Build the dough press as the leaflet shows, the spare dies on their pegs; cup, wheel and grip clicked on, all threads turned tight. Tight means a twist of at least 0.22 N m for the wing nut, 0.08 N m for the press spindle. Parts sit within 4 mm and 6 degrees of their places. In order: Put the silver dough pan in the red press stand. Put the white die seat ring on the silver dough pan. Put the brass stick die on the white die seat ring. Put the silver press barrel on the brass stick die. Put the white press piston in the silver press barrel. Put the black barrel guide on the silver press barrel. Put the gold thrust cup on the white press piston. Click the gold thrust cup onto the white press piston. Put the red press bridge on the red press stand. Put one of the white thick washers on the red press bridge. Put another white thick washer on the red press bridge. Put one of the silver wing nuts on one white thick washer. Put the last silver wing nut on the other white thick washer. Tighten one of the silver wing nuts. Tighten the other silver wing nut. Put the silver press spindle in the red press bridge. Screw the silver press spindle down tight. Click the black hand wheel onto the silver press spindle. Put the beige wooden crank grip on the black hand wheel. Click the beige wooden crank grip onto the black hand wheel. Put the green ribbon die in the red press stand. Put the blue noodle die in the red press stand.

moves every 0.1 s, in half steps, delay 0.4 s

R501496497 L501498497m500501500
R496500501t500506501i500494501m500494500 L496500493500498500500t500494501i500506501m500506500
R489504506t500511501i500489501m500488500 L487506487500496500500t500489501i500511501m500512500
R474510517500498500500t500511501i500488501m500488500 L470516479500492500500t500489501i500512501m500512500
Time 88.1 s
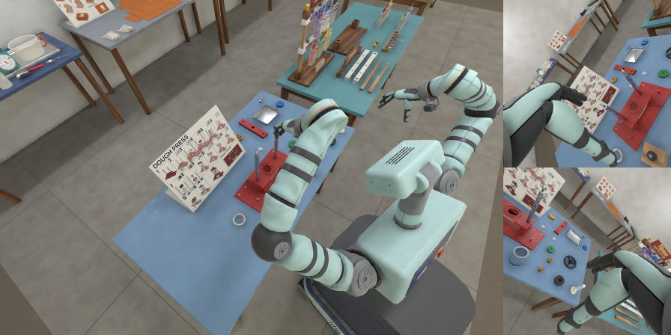C556 R621653409500600500437500578081t513490603i518589604m503590605e695651406 L523636363500600500563500422081t513510603i518411604m503410605e507630288

R459516529500494500500t500512500i500489500m500488500 L451526468500486500500t500488500i500511500m500512500
R444526540502492499500t500511500i500489500m500488500 L435534459500480500500t500489500i500511500m500512500
R433532550503492501500t500512500i500489500m500488500 L424540450500476500500t500488500i500511500m500512500
R428534556501490502500t500512500i500489500m500488500 L421544447500476500500t500498500i500503500m500504500
R429536558501488502500t500511500i500489500m500489500 L421544447500474500500t501485498i500508499m500504499
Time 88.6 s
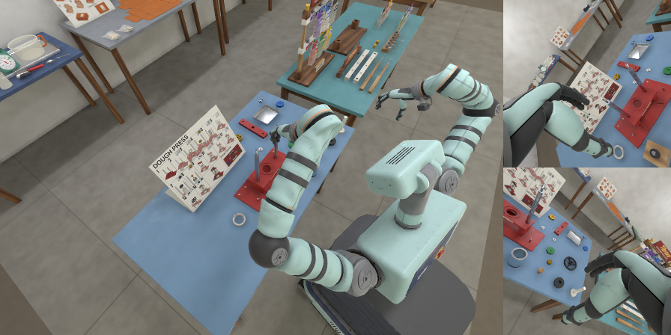C556 R616655413500600500436500577065t513500605i518577606m503578605e694650407 L519640360500600500567500426065t513500605i518423606m503422605e505631285

R429538558501486502500t500509500i500494500m500495500 L426542451500476500500t500499500i500503500m500503500
R429536558501486502500t500503500i500495500m500496500 L437536456498480501500t500496500i500504500m500504500
R429536558503486501500t500499500m500499500 L452526465498484501500t500489498i500509498m500505499
R429538558503486501500t501510498i500491498m500494499 L470514479501490502500t502469490i499521494m500510497
R429538558501486504500t500502500i500499500m500499500 L486506490501496502500t500494499i500504499m500503499
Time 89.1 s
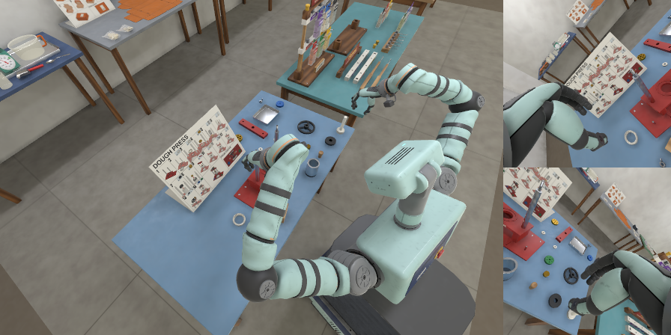C556 R597665428501600499429501570031t513517605i518561606m503561605e684650413 L497652347501600500582500443038t513485604i518435605m504434605e498641270

R429538558501486504500 Lt499510502i500492502m500497501
R429538558503488501500 Lm500495502
R429536558503488501500i500502500 L503496497
R433532552501490502500
R443528543501494502500
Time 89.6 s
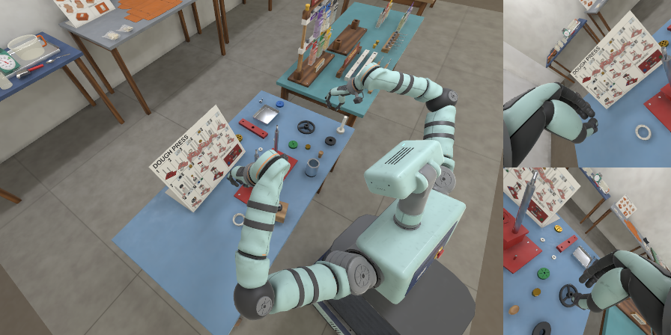C556 R577677445500600499420501560020t513523604i518554605m503557605e669653421 L487658341500600500587500452011t514468601i517448603m504442603e496647263

R458520531503496501500
R475510521
R489502510503498503500
hold
hold
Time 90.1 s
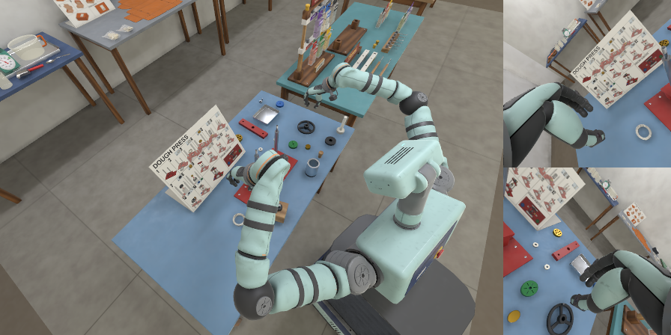C556 R559687459501600499415501552024t513521605i518557605m503558605e649659426 L487658340500600500587500452033t512483604i517438605m504438605e496647262

hold
R501498497
hold
hold
R503494497 L504494499
hold
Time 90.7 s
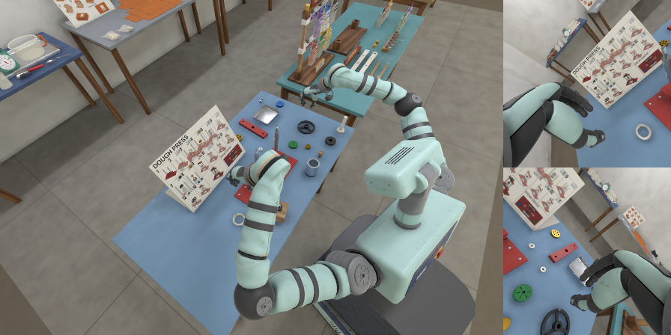C556 R556688461500600500414500551024t513521605i518557605m503558605e645661426 L487658340500600500587500452033t512483604i517438605m504438605e496647262

R503494497
hold
hold
hold
B501495504
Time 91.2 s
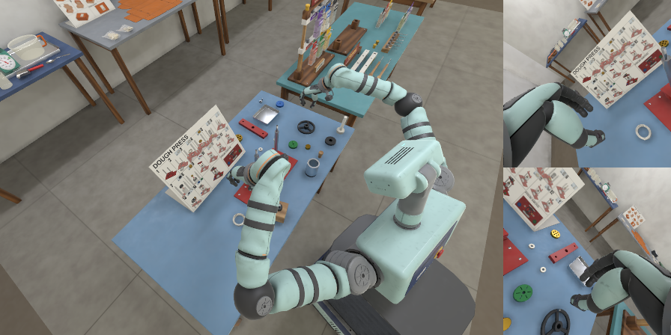C556 R556688461500600500414499551024t513521605i518557605m503558605e645661426 L487658340500600500587500452033t512483604i517438605m504438605e496647263

B503487512
L507494502 B504478519
R506500506498500501500 B506470526
B508462533
R504498501 B510455539
B511450544
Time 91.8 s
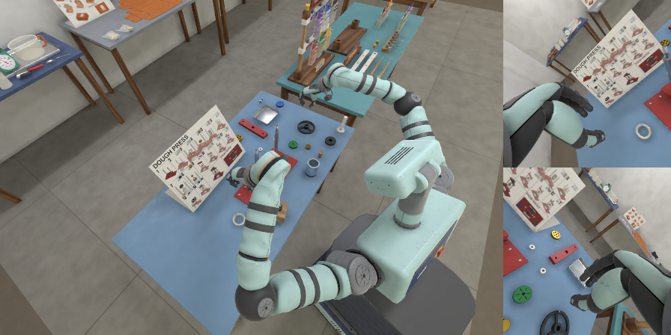C556 R555687461500600501413499550024t513521605i518557605m503558605e644661429 L487658339500600501588500453033t512483604i517438605m504438605e499647262

B513445548
B514440552
B515437555
B515435557
B516434558
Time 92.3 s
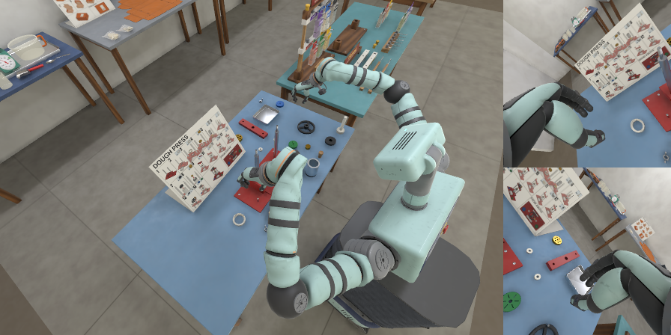C556 R547687469500600500407500537024t513521605i518557605m503558605e639661448 L497657339500600500594500465033t512483604i517438605m504438605e517647264

B516434558
B515435557
B514438554
B514442551
B513446548
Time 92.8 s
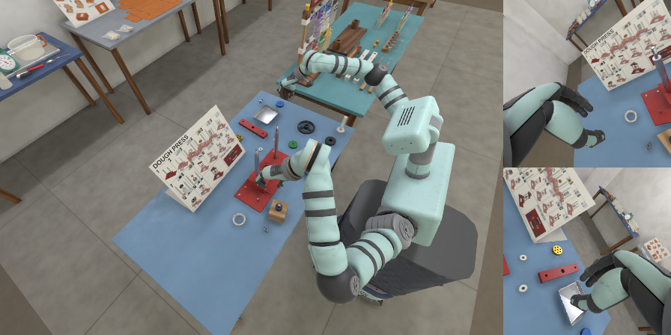C556 R531687478500600500401500517024t513521605i518557605m503558605e626661477 L510657340500600500599500486033t512483604i517438605m504438605e546647271

B511451543
B509458537
B508465531
B506472524
B504480517
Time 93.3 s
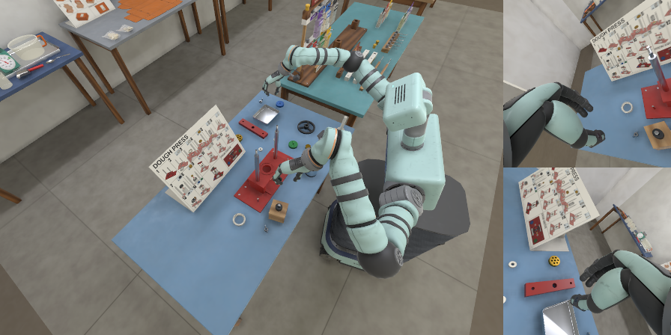C556 R515687483500600500400500496024t513521605i518557605m503558605e608661502 L523657345500600500600500507033t512483604i517438605m504438605e572647284

B502489510
hold
hold
R503496495
hold
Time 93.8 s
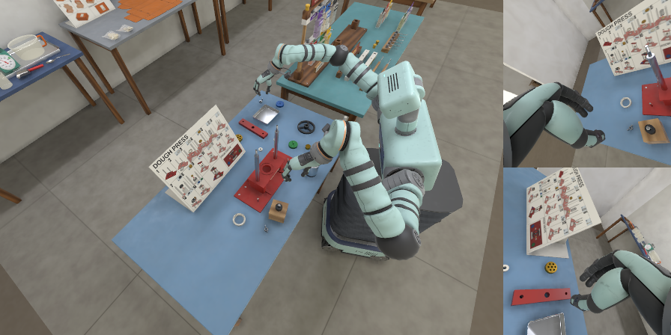C556 R505688485500600500401500485024t513521605i518557605m503558605e596661514 L529657348500600500598500518033t512483604i517438605m504438605e585647293

hold
hold
hold
hold
R506504504501498502500
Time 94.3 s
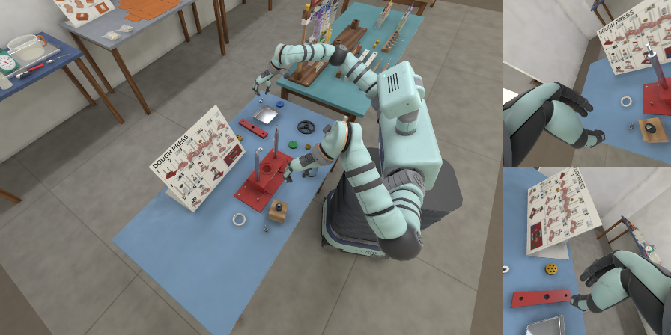C556 R505687484500600500401500484024t513521605i518557605m503558605e595661514 L529658347500600500598500519033t512483604i517438605m504438605e586647293

R511512513499494504500
R519526525498488507500
R524538534497480510500
R529548543496476512500
R534558550494472515500
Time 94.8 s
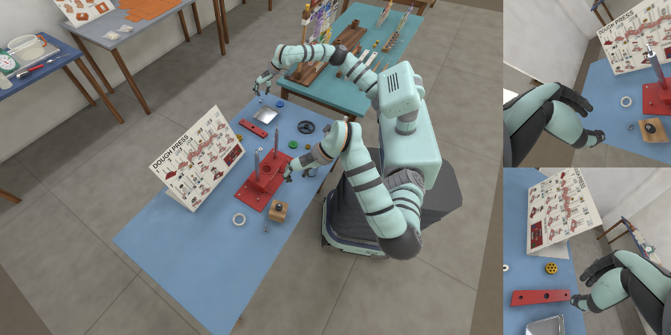C556 R505689485499600500401499483024t513521605i518557605m503558605e596661515 L529658347500600500598500519033t512483604i517438605m504438605e586647293

R537562553494470515500
R535562554492470515500
R534562552492470513500
R534564552492470513500
R533568552490470514500
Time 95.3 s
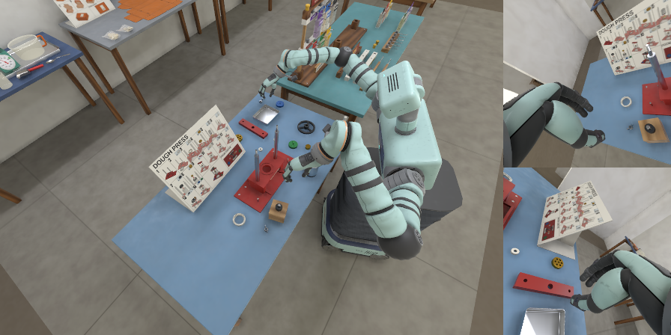C556 R512702496488599495408487462024t513521605i518557605m503558605e607671526 L529657347500600500598500519033t512483604i517438605m504438605e586647293

R532572550490470514500
R531572547491470511500
R527568544491472511500e490580491
R521554531491476510500e484578484
R515540520494482506500e479558482
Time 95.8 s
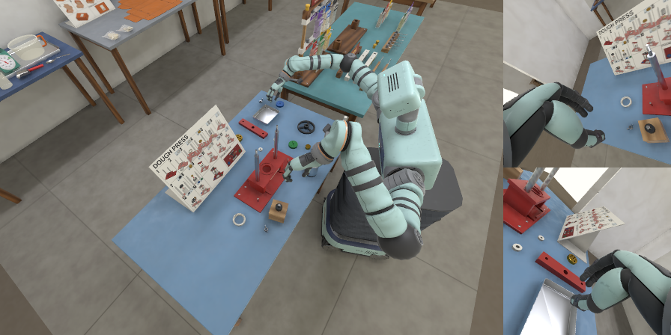C556 R521721510478596481425471440024t513521605i518557605m503558605e619684534 L529657347500600500598500519033t512483604i517438605m504438605e586647293

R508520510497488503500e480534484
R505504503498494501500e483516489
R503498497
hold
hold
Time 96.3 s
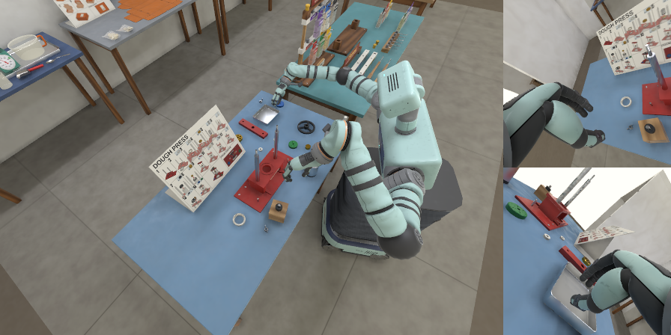C556 R526737519475591468443459428024t513521605i518557605m503558605e619703532 L529657348500600500598500519033t512483604i517438605m504438605e586647293

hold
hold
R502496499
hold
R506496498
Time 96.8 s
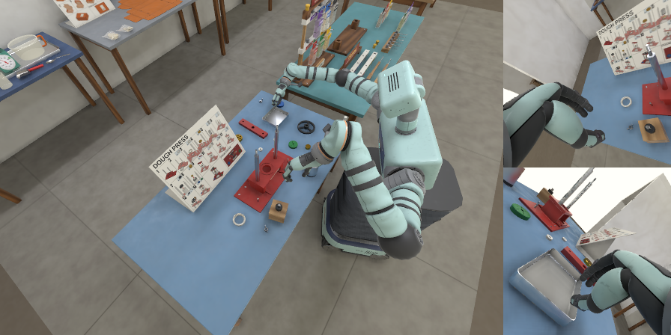C556 R526737519475591467444459428024t513521605i518557605m503558605e618704531 L529657347500600500598500519033t512483604i517438605m504438605e586647293

R514494497
R524492496e519510506
R535494492e532516508
R537498490e532516508
R525498494e518514502
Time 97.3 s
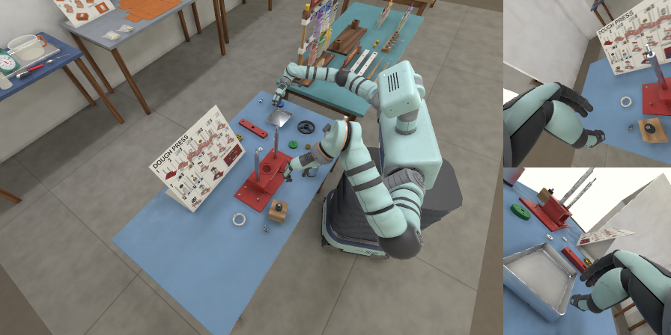C556 R527737520475591468444459428024t513521605i518557605m503558605e618704531 L529657347500600500598500519033t512483604i517438605m504438605e586647293

R513500496e504512499
hold
hold
hold
hold
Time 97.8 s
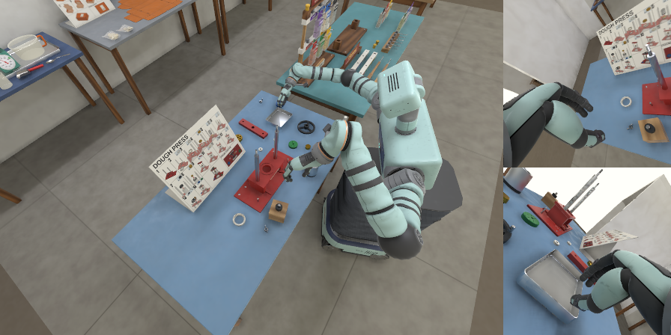C556 R534737518475591468444459428024t513521605i518557605m503558605e626707533 L529657347500600500598500519033t512483604i517438605m504438605e586647293

R515516493t500506500i500495500m500495500e507520496
R524536490e517536494
R523538492t500506500i500495500m500495500e515532495
R516532492t500506500i500494500m500495500e509522495
R509524495502500499500t500505500i500495500m500495500e500516494
R504518499t500505500i500494500m500494500e496512493
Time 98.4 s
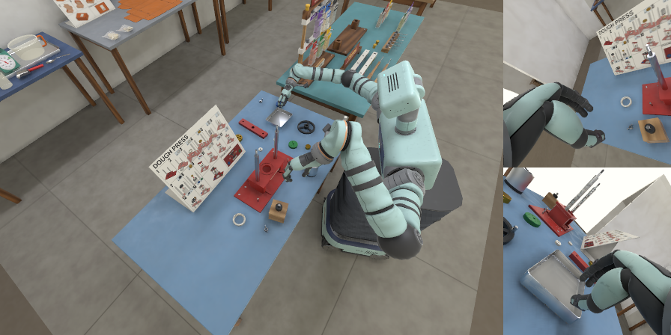C556 R535739517475591468444459428022t513522605i518557605m503557605e628709533 L529657347500600500598500519033t512483604i517438605m504438605e586647293

R502510499t500506500i500494500m500494500
R502504499t500506500i500494500m500494500
Rt500503499i500497499m500499499
Rt502516492i499488494m500495496
R501500497t504531482i498478487m501490493
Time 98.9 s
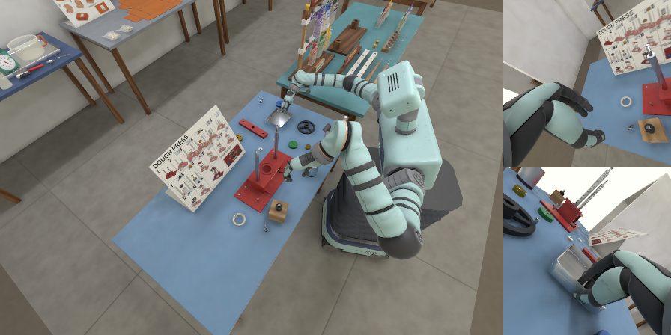C556 R539748516475592468444460427005t513530605i518548606m503549606e631715532 L529657347500600500598500519033t512483604i517438605m504438605e586647293

Rt507539473i497473482m501487492
Rt506537475i498475484
Rt506535476i498474483m500486492
hold
Ri498473483
